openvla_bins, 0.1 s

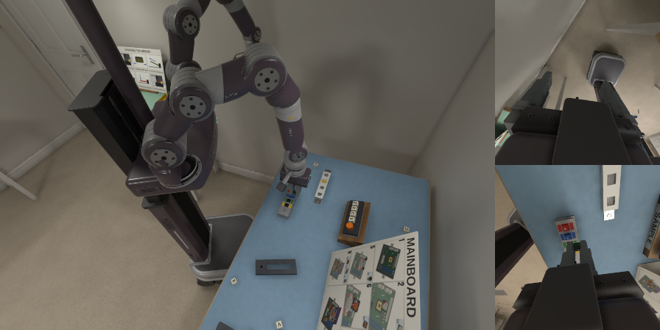R 177 96 866, 15 65 75, 89 24 -39, 13. L 47 -406 1158, 13 66 74, 5 74 -67, 94. Base. Camera 805, -13 -66 -74

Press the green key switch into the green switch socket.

125 131 132 128 128 128 1 128 128 128 128 128 128 255 128 128 128
